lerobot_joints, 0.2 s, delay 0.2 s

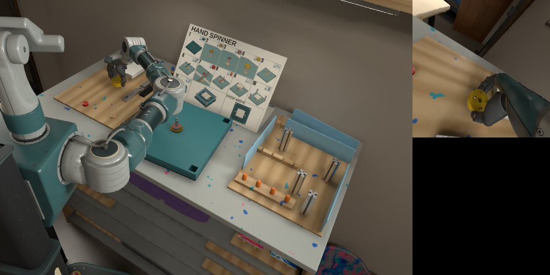R joints 86 12 -86 55 96 -54 -18, 692 86 893, 0 1 -100, 53 85 1, 47, tips 15 15 124, 24 78 126, 6 76 126, -10 40 61, -21 40 55. Torso joints 612. Base. Camera -406 -443 1708, 72 9 -68, 20 -98 9
{"j1.pos": 86.0, "j2.pos": 11.9, "j3.pos": -86.3, "j4.pos": 55.1, "j5.pos": 95.9, "j6.pos": -54.0, "j7.pos": -18.2, "grip.pos": 49, "thumb_x.pos": 15.2, "thumb_y.pos": 14.9, "thumb_z.pos": 124.5, "index_x.pos": 23.7, "index_y.pos": 77.9, "index_z.pos": 125.6, "middle_x.pos": 6.2, "middle_y.pos": 75.9, "middle_z.pos": 125.6, "ring_x.pos": -9.6, "ring_y.pos": 40.0, "ring_z.pos": 61.1, "little_x.pos": -20.7, "little_y.pos": 39.6, "little_z.pos": 55.0, "t1.pos": 612.4, "forward.pos": 0.0, "left.pos": 0.0, "turn_left.pos": 0.0}

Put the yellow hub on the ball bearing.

{"j1.pos": 90.9, "j2.pos": 28.1, "j3.pos": -87.4, "j4.pos": 76.1, "j5.pos": 97.8, "j6.pos": -56.2, "j7.pos": -12.4, "grip.pos": 33, "thumb_x.pos": 16.1, "thumb_y.pos": 33.2, "thumb_z.pos": 121.5, "index_x.pos": 22.8, "index_y.pos": 68.2, "index_z.pos": 124.4, "middle_x.pos": 6.0, "middle_y.pos": 65.1, "middle_z.pos": 122.4, "ring_x.pos": -9.5, "ring_y.pos": 41.0, "ring_z.pos": 57.3, "little_x.pos": -21.1, "little_y.pos": 40.8, "little_z.pos": 52.3, "t1.pos": 611.5, "forward.pos": 0.0, "left.pos": 0.0, "turn_left.pos": 0.0}
